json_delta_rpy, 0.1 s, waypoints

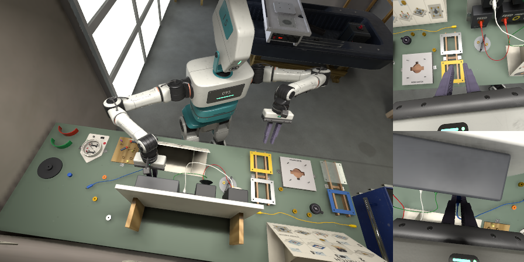R 408 -461 196, 20 -10 -97, -43 -90 0, 13. L 423 137 279, 40 -17 -90, -38 -92 1, 25. Base. Camera 738 -411 1112, -48 22 -85, 32 94 6

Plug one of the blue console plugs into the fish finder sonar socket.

{"right": {"position": {"x": 18.1, "y": -10.1, "z": -1.1}, "rotation": {"roll": -1.6, "pitch": -2.9, "yaw": -0.5}, "grip": 0.00}, "left": {"position": {"x": 3.5, "y": -1.8, "z": -1.3}, "rotation": {"roll": 0.1, "pitch": 0.2, "yaw": 0.0}}, "base": {"forward": -0.1, "left": -0.1, "turn_left": 0.0}}
